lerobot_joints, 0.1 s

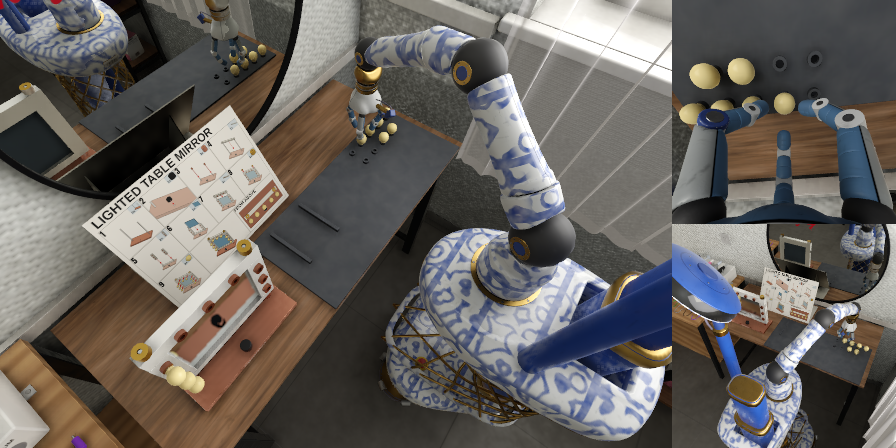R joints 26 50 10 72 -9 58 -68, 598 -202 79, 0 0 -100, 60 80 0, 40, tips 0 -28 146, 24 14 147, -24 14 147. Torso joints 469. Base. Camera 171 507 905, 30 -41 -86, -80 -60 0
{"j1.pos": 26.5, "j2.pos": 50.0, "j3.pos": 10.0, "j4.pos": 72.2, "j5.pos": -8.7, "j6.pos": 58.4, "j7.pos": -68.3, "grip.pos": 28, "thumb_x.pos": 0.0, "thumb_y.pos": -28.4, "thumb_z.pos": 146.4, "index_x.pos": 24.0, "index_y.pos": 13.6, "index_z.pos": 146.7, "middle_x.pos": -24.3, "middle_y.pos": 13.9, "middle_z.pos": 146.8, "t1.pos": 469.2, "forward.pos": 0.0, "left.pos": 0.0, "turn_left.pos": 0.0}

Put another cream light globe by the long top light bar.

{"j1.pos": 26.3, "j2.pos": 51.8, "j3.pos": 9.7, "j4.pos": 72.8, "j5.pos": -9.0, "j6.pos": 56.0, "j7.pos": -68.1, "grip.pos": 28, "thumb_x.pos": 0.0, "thumb_y.pos": -27.6, "thumb_z.pos": 147.2, "index_x.pos": 24.3, "index_y.pos": 13.7, "index_z.pos": 146.8, "middle_x.pos": -24.6, "middle_y.pos": 14.1, "middle_z.pos": 146.8, "t1.pos": 469.2, "forward.pos": 0.0, "left.pos": 0.0, "turn_left.pos": 0.0}
